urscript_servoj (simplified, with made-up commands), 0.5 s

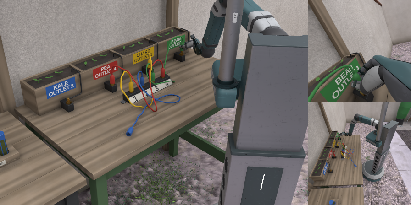R joints -22 71 87 -51 75, 717 305 942, 45 81 -38, 88 -48 2, 14, tips 18 32 124, 18 63 125, 2 59 124. Torso joints 767. Base. Camera -1223 365 1783, 85 4 -53, 6 -100 1
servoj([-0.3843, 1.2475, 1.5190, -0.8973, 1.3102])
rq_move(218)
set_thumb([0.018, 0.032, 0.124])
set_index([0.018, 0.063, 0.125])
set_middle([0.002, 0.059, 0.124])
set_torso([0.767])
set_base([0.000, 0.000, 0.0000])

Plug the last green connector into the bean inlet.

servoj([-0.3905, 1.2414, 1.5307, -0.8958, 1.3132])
rq_move(255)
set_thumb([0.016, 0.062, 0.111])
set_index([0.020, 0.043, 0.117])
set_middle([0.005, 0.047, 0.119])
set_base([0.000, 0.000, 0.0004])
